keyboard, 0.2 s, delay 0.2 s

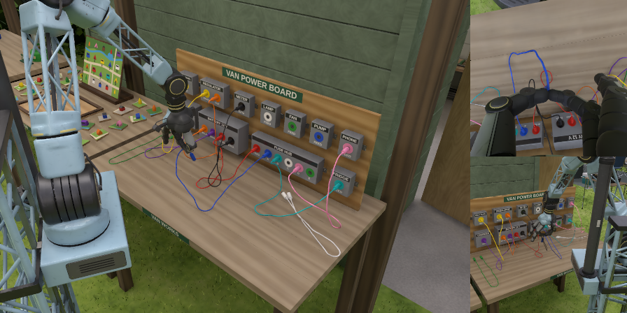R -179 783 1264, 8 99 12, -59 -5 80, 0, tips 0 -11 159, 30 94 177, 0 8 162, -30 94 177. Base. Camera 985, 0 54 84, 100 -1 0

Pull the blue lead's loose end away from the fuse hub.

-
